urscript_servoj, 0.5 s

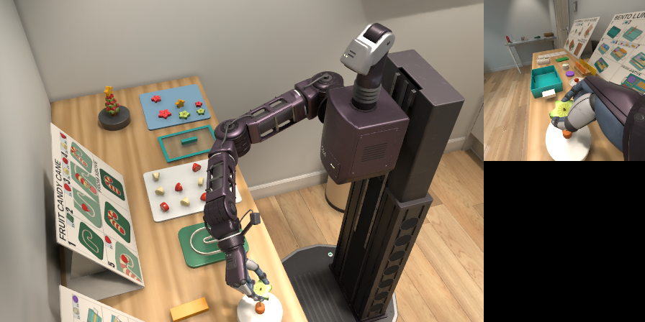R joints 80 -7 -85 68 109 -43 22, 412 303 991, -59 40 -70, 57 82 0, 18, tips 13 18 104, 13 60 105, 6 38 55, -8 35 49, -18 34 44. Torso joints 642. Base. Camera 619 842 1968, -20 -69 -70, -96 28 0
servoj([1.4035, -0.1234, -1.4846, 1.1849, 1.9004, -0.7518, 0.3834])
rq_move(198)
set_thumb([0.013, 0.018, 0.104])
set_index([0.013, 0.060, 0.105])
set_middle([0.006, 0.038, 0.055])
set_ring([-0.008, 0.035, 0.049])
set_little([-0.018, 0.034, 0.044])
set_torso([0.642])
set_base([0.000, 0.000, 0.0000])

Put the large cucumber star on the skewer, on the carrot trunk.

servoj([1.2731, -0.1383, -1.5028, 1.1215, 1.8598, -0.7181, 0.2764])
rq_move(246)
set_thumb([0.013, 0.024, 0.103])
set_index([0.013, 0.054, 0.104])
set_little([-0.017, 0.034, 0.044])
set_base([0.000, 0.000, -0.0001])
